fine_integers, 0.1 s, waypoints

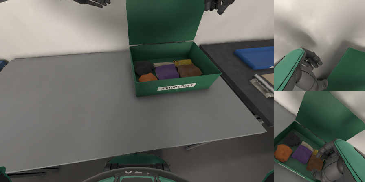R 493 -215 382, -12 4 -99, 98 16 -12, 32, tips 15 24 124, 21 70 126, 4 72 125, -13 72 122, -28 74 109. L 724 132 348, 24 -86 -45, -96 -26 -2, 41, tips 15 -19 124, 21 -74 126, 4 -75 126, -13 -75 122, -27 -77 110. Base. Head 0 46. Camera 139 0 473, 59 0 -81, 0 -100 0
49341,-21510,38165,-19530,-23005,726,3203,1490,2398,12427,2077,7049,12571,397,7153,12494,-1258,7195,12157,-2789,7417,10870,72382,13170,34783,17772,-13798,11137,4081,1498,-1874,12445,2127,-7443,12571,412,-7466,12562,-1259,-7519,12176,-2740,-7717,10962,0,0,0,7,7980

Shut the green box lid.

49841,-21510,41665,-19677,-22940,937,3202,1508,2390,12430,2077,7049,12471,399,7181,12504,-1259,7118,12158,-2781,7242,10871,76384,10673,35783,17640,-11381,12598,4062,1491,-1924,12444,2130,-7409,12572,408,-7551,12568,-1262,-7505,12176,-2800,-7765,10962,-15,-48,3,7,7862
